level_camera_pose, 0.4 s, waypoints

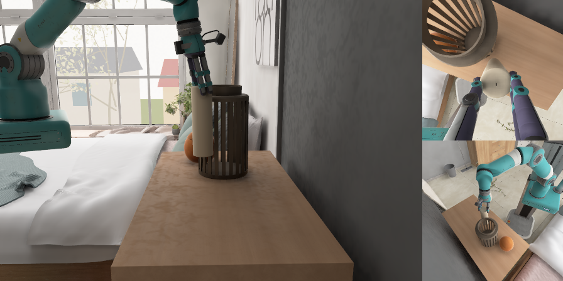R -29 61 950, 17 98 8, 44 0 -90, 45, tips 0 -25 132, 10 34 132, -10 34 132. Camera 320, 0 21 98, 100 1 0
R493515488517598508544500410045t500500500i500500500m500500500

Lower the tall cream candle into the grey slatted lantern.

R493510488517598508544500410030t500578450i500441482m500438479
